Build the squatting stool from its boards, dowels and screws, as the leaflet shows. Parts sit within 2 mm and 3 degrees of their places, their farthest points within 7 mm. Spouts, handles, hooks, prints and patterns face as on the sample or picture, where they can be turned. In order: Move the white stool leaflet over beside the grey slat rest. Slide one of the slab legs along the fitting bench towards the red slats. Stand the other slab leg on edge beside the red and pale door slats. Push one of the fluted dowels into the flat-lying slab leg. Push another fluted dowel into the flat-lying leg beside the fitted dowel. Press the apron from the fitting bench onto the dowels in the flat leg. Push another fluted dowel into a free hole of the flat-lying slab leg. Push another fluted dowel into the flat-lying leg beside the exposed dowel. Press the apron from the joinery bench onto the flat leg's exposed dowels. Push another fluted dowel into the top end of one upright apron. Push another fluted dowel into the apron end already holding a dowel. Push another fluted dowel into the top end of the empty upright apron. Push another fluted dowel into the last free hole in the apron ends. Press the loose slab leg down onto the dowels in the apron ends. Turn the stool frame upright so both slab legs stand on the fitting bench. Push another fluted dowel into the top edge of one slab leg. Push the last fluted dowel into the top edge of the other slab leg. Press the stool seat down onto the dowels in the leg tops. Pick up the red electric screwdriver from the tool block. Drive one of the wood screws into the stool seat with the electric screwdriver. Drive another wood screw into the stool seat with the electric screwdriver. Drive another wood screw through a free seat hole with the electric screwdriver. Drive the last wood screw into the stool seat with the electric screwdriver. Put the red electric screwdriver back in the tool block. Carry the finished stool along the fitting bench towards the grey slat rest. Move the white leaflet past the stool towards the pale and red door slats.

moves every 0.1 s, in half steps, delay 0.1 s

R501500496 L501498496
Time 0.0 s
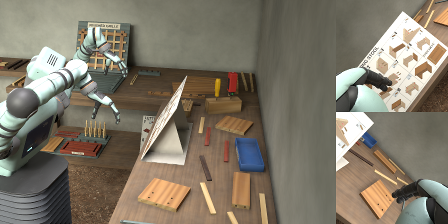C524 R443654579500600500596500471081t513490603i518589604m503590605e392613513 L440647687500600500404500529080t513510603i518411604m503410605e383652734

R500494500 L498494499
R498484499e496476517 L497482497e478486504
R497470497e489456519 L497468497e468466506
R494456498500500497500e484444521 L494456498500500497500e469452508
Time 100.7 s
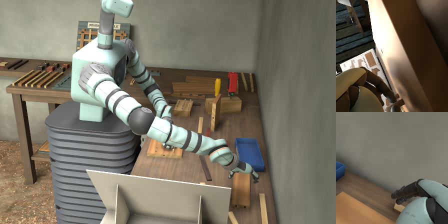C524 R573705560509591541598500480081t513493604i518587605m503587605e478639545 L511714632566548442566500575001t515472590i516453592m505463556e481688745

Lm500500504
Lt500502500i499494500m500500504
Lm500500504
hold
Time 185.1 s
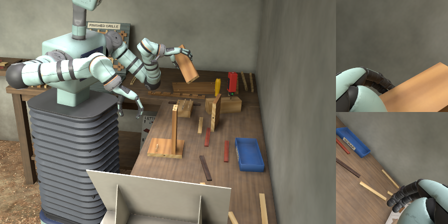C524 R467641562500600500599500484045t513510604i518568606m504568605e372609569 L522636702564575517423563511060t513499605i518427605m504426605e482675744

L459498422525526493500e506486468
L461498423525526493500e509480471
L461498423524528494500e512476471
L459498422524528494500e512474468
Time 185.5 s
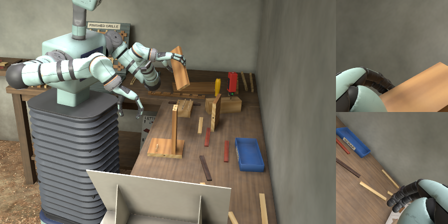C524 R467641562500600500599500484045t513510604i518568606m504568605e372609569 L513636684571568517431562538060t513499605i518427605m504426605e482673736

L461500423524526494500e512472465
L461498423524528494500e512468465
L461498423525528495500e513464464
L461500423527528494500
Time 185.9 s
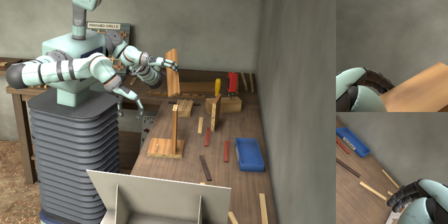C524 R467641562500600500599500484045t513510604i518568606m504568605e372609569 L505636666578561515445555563060t513499605i518427605m504426605e484667728

L462504427525528493500
L466510433524526494500
L469518441524526494500e516458482
L472530449524528494500e521458494
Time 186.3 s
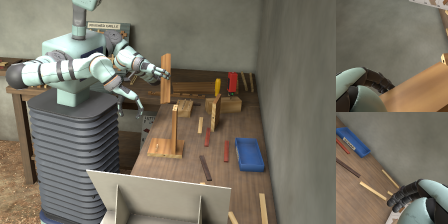C524 R467641561500600500599500484045t513510604i518568606m504568605e372609569 L497639649584554510463543582060t513499605i518427605m504426605e486660720

L476540455525528495500e520462499
L479552463525526495500e519466503
L484560470524526494500
L488570477525528495500
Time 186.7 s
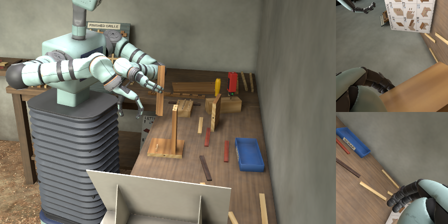C524 R467641562500600500599500484045t513510604i518568606m504568605e372609569 L492649639588547502483527595060t513499605i518427605m504426605e490652718

L489576482525528495500
L491580486525526495500
L491582486525524495500e509482505
L495580490518520497500e504490501
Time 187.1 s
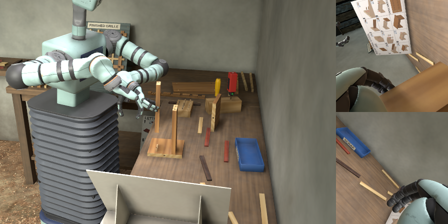C524 R467641562500600500599500484045t513510604i518568606m504568605e372609569 L489667633590543493504508600060t514499605i518427605m504426605e492649720

L495576496511512499500e499506502
L497558500506506500500
L499534502
L499514504
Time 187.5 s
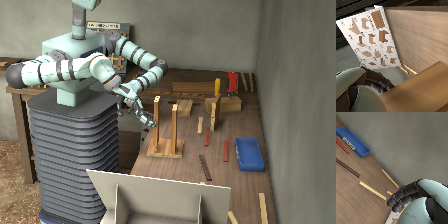C524 R467641561500600500599500484045t513510604i518568606m504568605e372609569 L489682631590542489512500599060t514499605i518427605m504426605e492649720

L499500504
hold
hold
hold
hold
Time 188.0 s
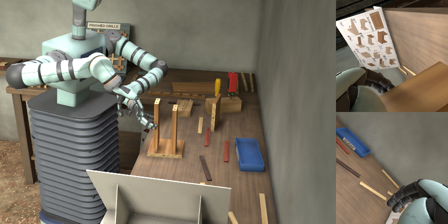C524 R467641562500600500599500484045t513510604i518568606m504568605e372609569 L489683632590543489512500599060t514499605i518427605m504426605e492650721

L499496504
Lt499479499
hold
hold
L497500503
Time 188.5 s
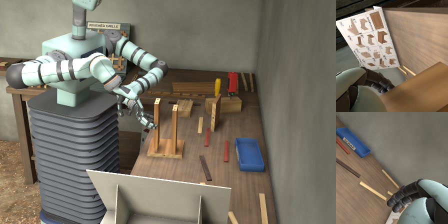C524 R467641562500600500599500484045t513510604i518568606m504568605e372609569 L489683632590543489512500599059t513499605i518427605m504426605e492650721

L496504505501502498500
L497504503
L500502503
L502500501
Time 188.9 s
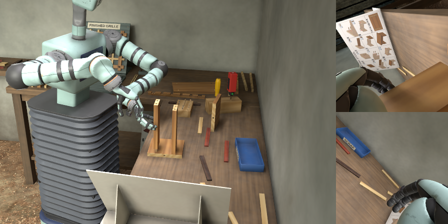C524 R467641562500600500599500484045t513510604i518568606m504568605e372609569 L488685632590542488513499599059t513499605i518427605m504426605e492651721

L502498501
L499498502
L499500502
L500502503
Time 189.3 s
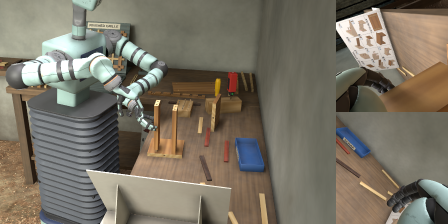C524 R467641562500600500599500484045t513510604i518568606m504568605e372609569 L489686632590542488513499599059t513499605i518427605m504426605e491651721

L499504504
hold
hold
hold
Lt500489500i500507500m500503500
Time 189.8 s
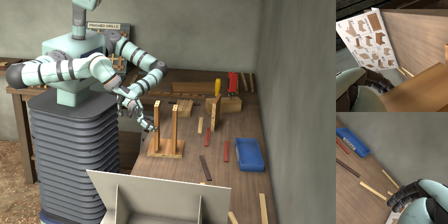C524 R467641562500600500599500484045t513510604i518568606m504568605e372609569 L489686632590542489513499599060t512499605i518427605m504426605e491651721

Lt501500500i501500500m500501500
Lt500501500i500499500m500499500
Lt500501500i500498500m500498500
Lt500501500i500498500m500498500
Lt500502500i500497500m500497500
Lt500507499i500490500m500491500
Lt500506500i500491500
Lt500503500
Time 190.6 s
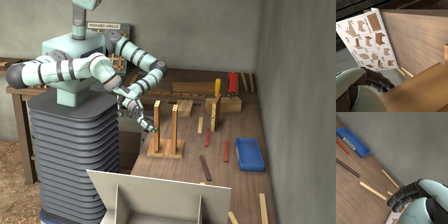C524 R467641562500600500599500484045t513510604i518568606m504568605e372609569 L489687632590542488513499599070t512503604i518420605m503421605e491651721

Li500499500
hold
hold
L495492503
L486484504
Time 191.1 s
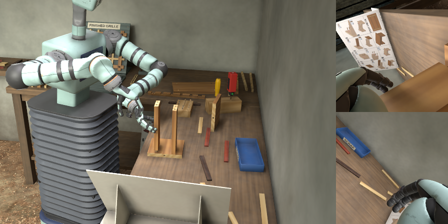C524 R467641562500600500599500484045t513510604i518568606m504568605e372609569 L489686632590542488513499599079t512506604i518414605m503415605e491651721

L472468505t500494500i500506500m500506500
L457448507500500503500t500488500i500512500m500512500e495496485
L458436506501502511500t500488500i500512500m500512500e499486486
L473434500502504523500t500489500i500511500m500512500e507476495
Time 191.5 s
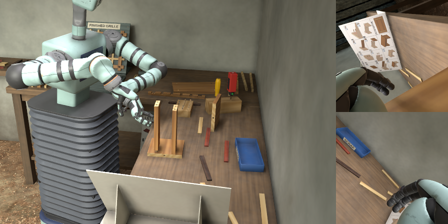C524 R467641562500600500599500484045t513510604i518568606m504568605e372609569 L482678632589544488514499599062t513498605i518423605m503423605e490651719

L490438499502504531500t500497500i500502500m500502500e513468501
L500442497504504535500t501490500i500507500m500504500
L501444496504506535500t500497500i500503500
L502444494504506535500t500493500i500505500m500503500
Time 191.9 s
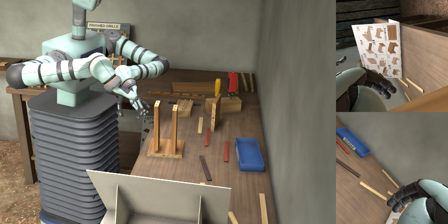C524 R467641562500600500599500484045t513510604i518568606m504568605e372609569 L479666631575565487517500599046t513489605i518431605m503430605e493645719

L501446496503504537500t500501500i500500499
L503446497501504535500i500499500
L505450497502506534500i500499500
L508456497503506537500
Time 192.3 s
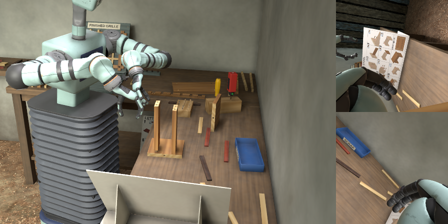C524 R467641562500600500599500484045t513510604i518568606m504568605e372609569 L479655630554583486520503598043t513488605i518432605m503432605e496637720

L514468493503504537500
L519482493502504534500
L525494493502506534500
L528500492503506537500
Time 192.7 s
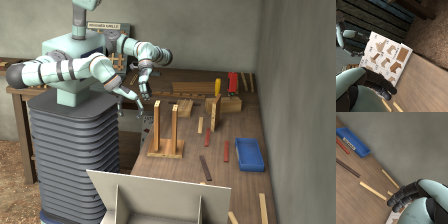C524 R467641562500600500599500484045t513510604i518568606m504568605e372609569 L482650628529595486523507597044t513489605i518432605m503432605e497634722

L528502492502504534500
L525502495502504531500
L520502496502504525500
L513500498501502517500
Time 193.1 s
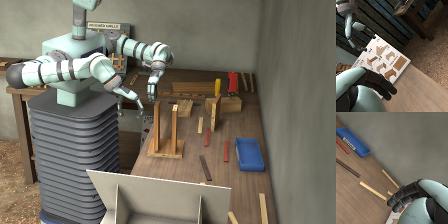C524 R467641562500600500599500484045t513510604i518568606m504568605e372609569 L487651626503599488524511596044t513489605i518432605m503432605e496636721

L506498500
L500498503499500502500
hold
L499496504500500500500
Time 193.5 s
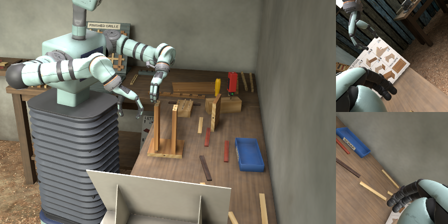C524 R467641562500600500599500484045t513510604i518568606m504568605e371609569 L489652625497599488524512596044t513489605i518432605m503432605e496637721

hold
hold
L500508503
L499518504
L499520504
